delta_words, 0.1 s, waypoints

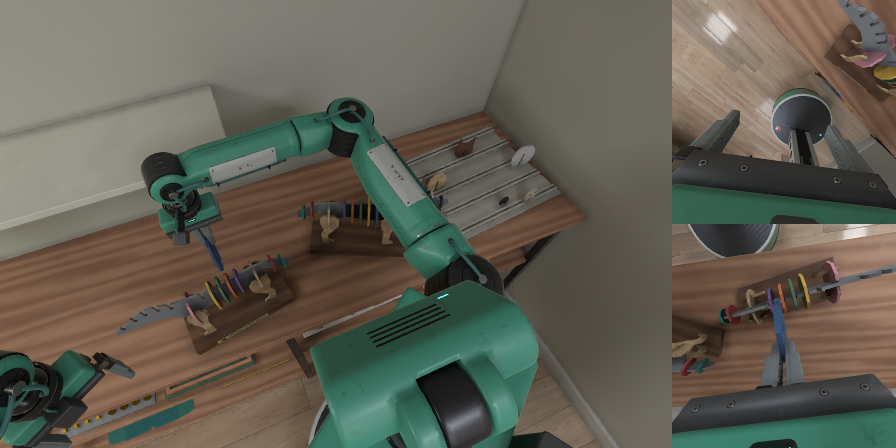R -319 671 408, 2 100 -2, -91 0 -41, 5. L -411 614 66, 1 100 0, 57 0 82, 110. Base. Camera 994, -3 83 55, 100 4 0

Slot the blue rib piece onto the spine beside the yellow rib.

R left 33 down 6 near 38 ccw 1 close 5 L right 0 tipleft 1 B500500500
